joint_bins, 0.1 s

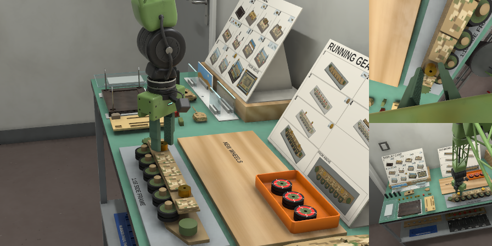R joints -4 60 110 -1 10 -121, 806 52 58, 0 0 -100, -81 -59 0, 35. Torso joints 858. Base. Camera 559 -1020 580, 25 89 -39, 96 -27 0

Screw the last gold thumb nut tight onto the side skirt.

128 128 128 128 128 97 85 128 128 128 128
